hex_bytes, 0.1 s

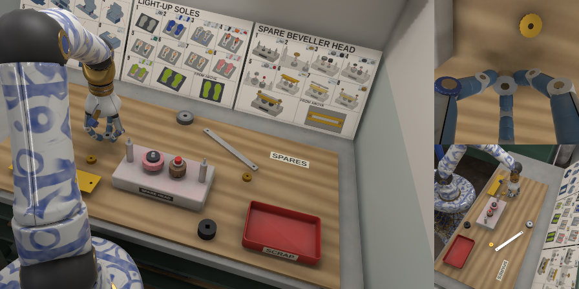R -227 664 721, 0 100 -1, -85 0 52, 23, tips 0 -21 146, 16 8 146, -17 9 146. Base. Camera 721, 9 67 73, 99 -13 0

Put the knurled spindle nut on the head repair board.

7FE8068647FE80081DF1F800800800800800800800800800800800800
